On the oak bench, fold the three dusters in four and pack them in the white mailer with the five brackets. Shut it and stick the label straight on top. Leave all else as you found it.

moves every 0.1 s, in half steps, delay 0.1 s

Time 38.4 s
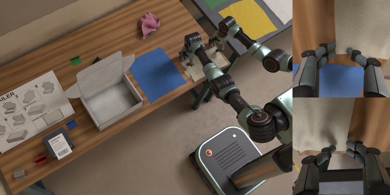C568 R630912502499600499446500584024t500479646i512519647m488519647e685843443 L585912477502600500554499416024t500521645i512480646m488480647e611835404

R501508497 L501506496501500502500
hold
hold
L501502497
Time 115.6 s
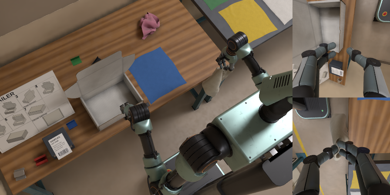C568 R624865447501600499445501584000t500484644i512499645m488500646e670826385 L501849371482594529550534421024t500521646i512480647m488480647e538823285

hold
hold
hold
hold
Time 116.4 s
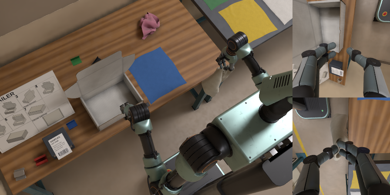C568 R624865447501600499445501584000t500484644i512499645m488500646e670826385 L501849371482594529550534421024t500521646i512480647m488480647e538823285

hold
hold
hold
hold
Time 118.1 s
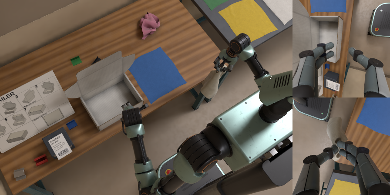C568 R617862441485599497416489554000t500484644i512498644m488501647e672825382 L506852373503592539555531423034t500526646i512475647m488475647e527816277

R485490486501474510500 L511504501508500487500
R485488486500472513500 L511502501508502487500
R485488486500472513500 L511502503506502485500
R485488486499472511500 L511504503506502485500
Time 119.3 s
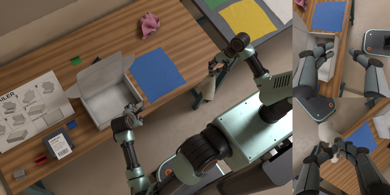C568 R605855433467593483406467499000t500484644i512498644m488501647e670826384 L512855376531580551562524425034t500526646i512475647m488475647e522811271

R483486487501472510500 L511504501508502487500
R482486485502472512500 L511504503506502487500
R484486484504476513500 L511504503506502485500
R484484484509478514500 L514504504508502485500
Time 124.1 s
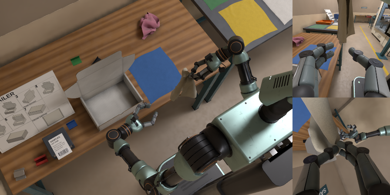C568 R574825411431563466510462408000t500486643i512498644m488499646e649827371 L529863382574514565566502425034t500526646i512475647m488475647e533822288

hold
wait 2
L507498502501498502500t500506500i500494500m500494500
L514500504t500511500i500489500m500489500
L525500506499494504500
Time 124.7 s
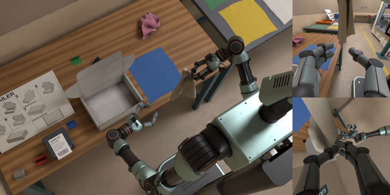C568 R574825411431563466510462408000t500486643i512498644m488499646e649827371 L529863382574515566566502425036t500527646i512474647m488474647e533822288

L535502512498490507500
L545504515498486507500
L550506517498486507500
L550506517499486509500
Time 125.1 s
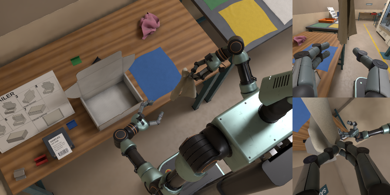C568 R574825411431563466510462408000t500486643i512498644m488499646e649827371 L536864385569518570571504430055t500537646i512465647m488465647e540823285

L551506519501484508500
L551506519501484508500
L548504518499486509500
L543502515498486507500
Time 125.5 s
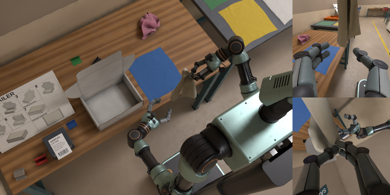C568 R574825411431563466510462408000t500486643i512498644m488499646e649827371 L547866390558522578578509439056t500537646i512464647m488464647e555824282

L538504513500488506500
L528502508499492504500
R502500499 L517500507499494503500
L509500501
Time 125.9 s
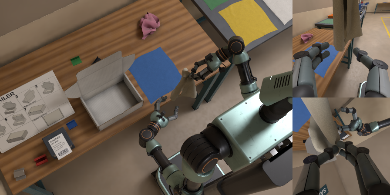C568 R574825411431563466510462408000t500486643i512498644m488499646e649827371 L553866392552525582582512444056t500537646i512464647m488464647e563824282

hold
R501498497
hold
hold
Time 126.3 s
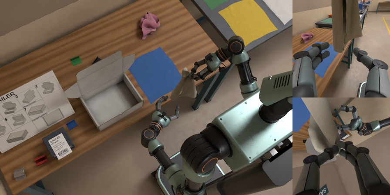C568 R574825411431563466510462408000t500486643i512498644m488499646e649827371 L554867393551526582583511445056t500537646i512464647m488464647e565824282

L503500501
L504500507
L509502514
L511504520
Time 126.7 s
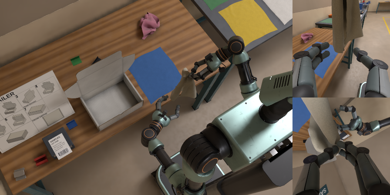C568 R574825411431563466510462408000t500486643i512498644m488499646e649827371 L555867394551526582583512445056t500537646i512464647m488464647e565824282

L514506525
L515506527
L516506529
L516506529
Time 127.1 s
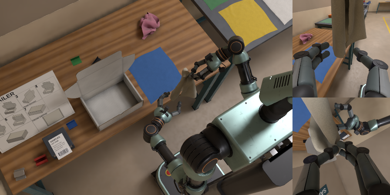C568 R574825411431563466510462408000t500486643i512498644m488499646e649827371 L558869400551526582583512445056t500537646i512464647m488464647e568826289

L513504527502500499500
L511504522
L509502516
L505502509
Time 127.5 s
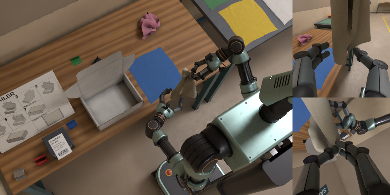C568 R574825411431563466510462408000t500486643i512498644m488499646e649827371 L560870405551525583583512445056t500537646i512464647m488464647e570826294

L503500503
hold
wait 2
Lt500495500i500505500m500505500
hold
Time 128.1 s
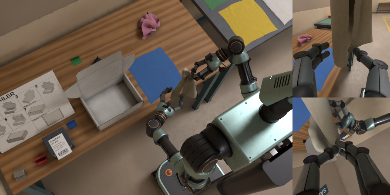C568 R574825411431563466510462408000t500486643i512498644m488499646e649827371 L560870406551525583583512445056t500537646i512464647m488464647e570826295

Lt500495500i500505500m500505500
Lt500495500i500505500m500506500
Lt500494500i500505500m500506500
Lt500494500i500505500m500506500
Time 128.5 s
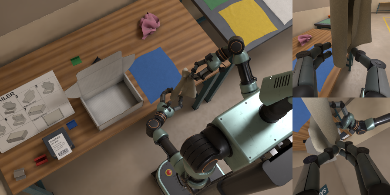C568 R574825411431563466510462408000t500486643i512498644m488499646e649827371 L560870406551525583583512445043t500530646i512470647m488471647e570826295

Lt500494500i500505500m500506500
Lt500494500i500505500m500506500
Lt500494500i500505500m500506500
Lt500494500i500505500m500506500
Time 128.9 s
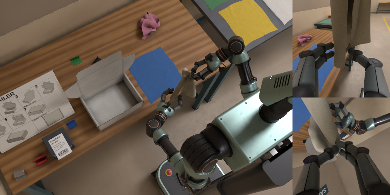C568 R574825411431563466510462408000t500486643i512498644m488499646e649827371 L560870406551525583583512445029t500523646i512476647m488478647e570826295

Lt500494500i500505500m500506500
Lt500494500i500505500m500506500
Lt500494500i500506500m500506500
Lt500494500i500506500m500506500
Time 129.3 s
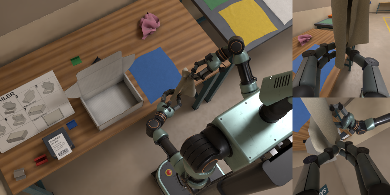C568 R574825411431563466510462408000t500486643i512498644m488499646e649827371 L560870406551525583583512445017t500517646i512481647m488484647e570826295

Lt500494500i500506500m500506500
Lt500494500i500506500m500506500
Lt500494500i500506500m500506500
Lt500494500i500506500m500506500
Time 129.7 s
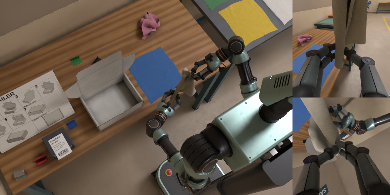C568 R574825411431563466510462408000t500486643i512498644m488499646e649827371 L560870406551525583583512445002t500509646i512489647m488491647e570826295

Lt500493499i500506499m500507499
Lt500497498i500507499m500508498
Lt500497498i500508499m500505498
hold
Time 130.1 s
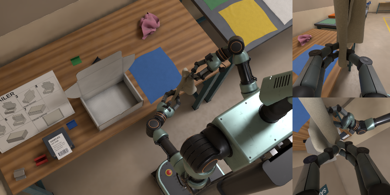C568 R574825411431563466510462408000t500486643i512498644m488499646e649827371 L560870406551525583583512445000t500509647i512491648m488492649e570826295

Lt500491496i500506497m500508496
Lt500480490i500514492m500517492
Lt500470482i500521487m500524487
Lt500468480i500524486m500526485
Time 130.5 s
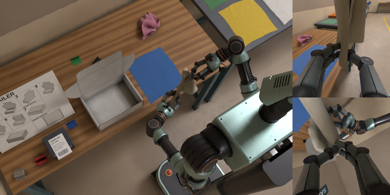C568 R574825411431563466510462408000t500486643i512498644m488499646e649827371 L560870406551525583583512445000t500508646i512494647m488494648e570826295

hold
Lt500471481m500525486
hold
hold
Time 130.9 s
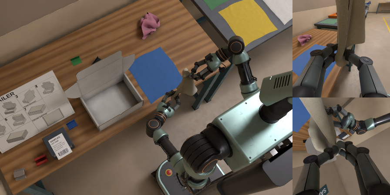C568 R574825411431563466510462408000t500486643i512498644m488499646e649827371 L560870406551525583583512445000t500506646i512495646m488495647e570826295

hold
hold
hold
hold
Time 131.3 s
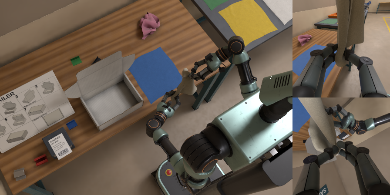C568 R574825411431563466510462408000t500486643i512498644m488499646e649827371 L560870406551525583583512445000t500506646i512495646m488495647e570826295

hold
hold
hold
hold
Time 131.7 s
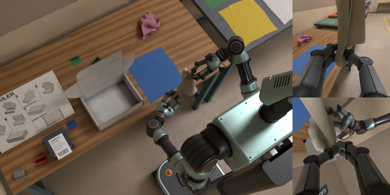C568 R574825411431563466510462408000t500486643i512498644m488499646e649827371 L560870406551525583583512445000t500506646i512495646m488495647e570826295

hold
hold
hold
hold
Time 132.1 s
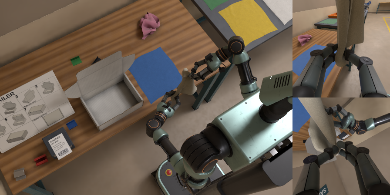C568 R574825411431563466510462408000t500486643i512498644m488499646e649827371 L560870406551525583583512445000t500506646i512495646m488495647e570826295

hold
hold
hold
hold
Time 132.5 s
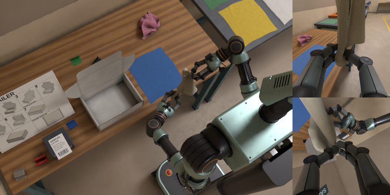C568 R574825411431563466510462408000t500486643i512498644m488499646e649827371 L560870406551525583583512445000t500506646i512495646m488495647e570826295

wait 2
R504500499499502498500 L499498496499502503500
R506502500499504496500 L494496494497504503500
R511506503496506493500 L489494491492504507500
R514512504492510490500 L485492486488506508500
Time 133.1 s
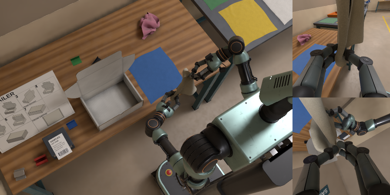C568 R575826411431564467508461408000t500486643i512498644m488499646e649827371 L559870405552527581582512444000t500506646i512495646m488495647e569826295

R517516507492512488500 L484492482485508511500
R517520507489514487500 L482488483485510511500
R517520507489514487500 L480486483483510514500
R517522507489514487500 L480486483483510514500
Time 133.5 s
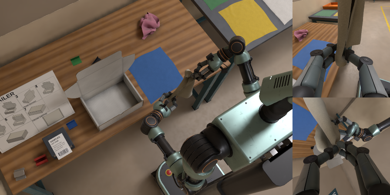C568 R578830413434568468494453412000t500486643i512498644m488499646e653828372 L555868402554542573577512437000t500506646i512495646m488495647e565827293

R517522507489516487500 L482486483483510512500
R515524506491516484500 L484484482483510512500
R514524504491514484500 L484484484483510514500
R512524504489514487500 L487484485483510512500
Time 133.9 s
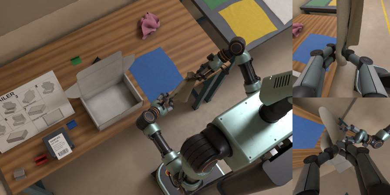C568 R581835415438572470481449416000t500486643i512498644m488499646e655828372 L552866399554553565572511431000t500506646i512495646m488495647e563827293

R512526504489514487500 L487482485483510512500
R512528504489514487500 L487480487483510514500
R512528504491514486500 L489480487483510514500
R510528505491516484500 L489480487483510512500
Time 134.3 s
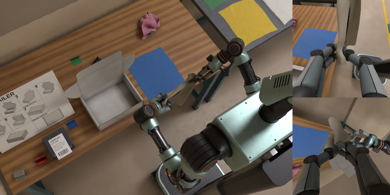C568 R583842416443576470466445424000t500486643i512498644m488499646e657828372 L548862395552567553565509424000t500506646i512495647m488496647e560827297

R509528501489516485500 L489480487483510512500
R506528500489514487500 L492480488483510512500
R506530500491514486500 L492478490483510512500
R507532502491514484500t500523488 L492476490483510514500
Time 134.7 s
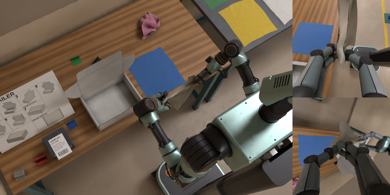C568 R584848416447579470453443433000t500486643i512498645m488499646e655828371 L546858393549577540559504419000t500506646i512495647m488496647e560828304

R507528502491514486500 L495480491485508511500
R506524500492512488500 L498482492487508511500
R506518500495508491500 L498486492490506508500
R504510501498504494500 L496490493493504504500
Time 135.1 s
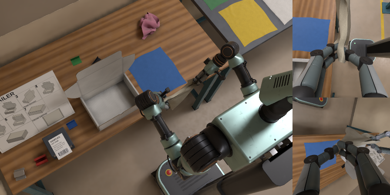C568 R585853417451581469444443440000t500487643i512499645m488499646e654828370 L546855392546583531555501416000t500506646i512494647m488496647e562828309

R504504501 L496494495
hold
hold
hold
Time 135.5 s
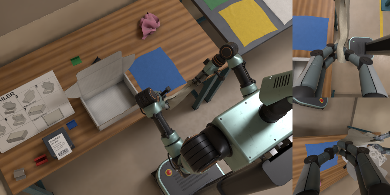C568 R585854417452582469442443441000t500487643i512499645m488499646e654828370 L545855391545585528554500416000t500506645i512494647m488496647e562827312

hold
hold
hold
L499498496
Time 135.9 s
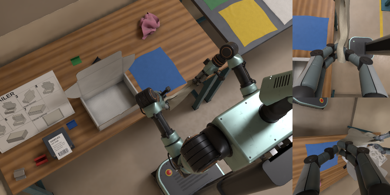C568 R585854417452582469442443441000t500487643i512499645m488499646e654828370 L545855391545585528554500416000t500506645i512494647m488496647e562827312

hold
hold
hold
L501498497
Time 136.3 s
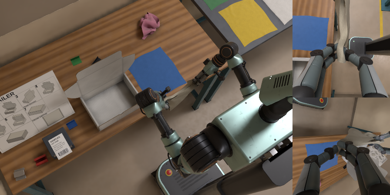C568 R585854417452582469442443441000t500487643i512499645m488499646e654828370 L545855391545585528554500416000t500506645i512494647m488496647e562827312

L504498501
L505498503
L504498501
L504498499
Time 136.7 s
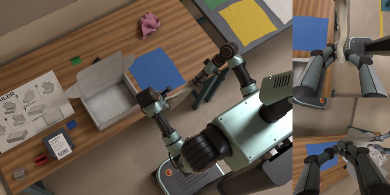C568 R585855417452582469442443441000t500487643i512499645m488499646e654828370 L546855392545585528554500416000t500506645i512494647m488496647e563827313

hold
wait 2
Li500507495
Li500491499
Li500491499
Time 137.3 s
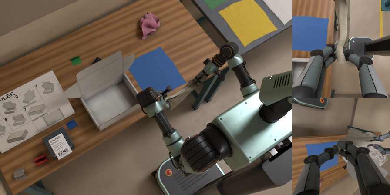C568 R585855417452582469442444441000t500487643i512499645m488499646e654828370 L546854392545585528554500416000t500505645i512493647m488496647e564827313

Li500490499
Li500489500
hold
Rt500523488
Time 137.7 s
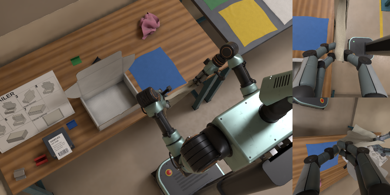C568 R585855417452582469442444441000t500487643i512498645m488499646e654828370 L546854392545585528554500416000t500501643i512479647m488494647e564827313

hold
hold
hold
hold
